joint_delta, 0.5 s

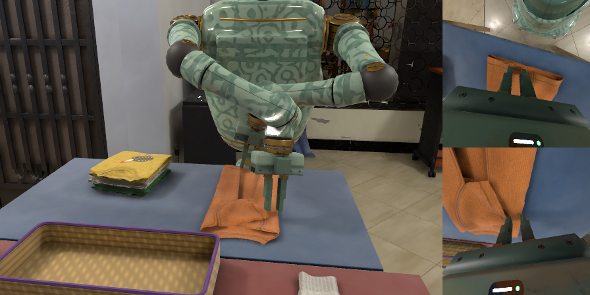R joints 92 -6 -111 63 -125 79 -147, 548 56 34, 24 -3 -97, -34 94 -11, 18. L joints 82 14 -109 122 -145 81 -89, 282 -25 26, -1 -22 -97, 0 97 -22, 16. Torso joints 291. Base. Camera 1334 49 437, -94 -13 -32, -14 99 0

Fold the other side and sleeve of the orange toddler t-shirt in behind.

R512527532536523509536497 L548436498466559578483497
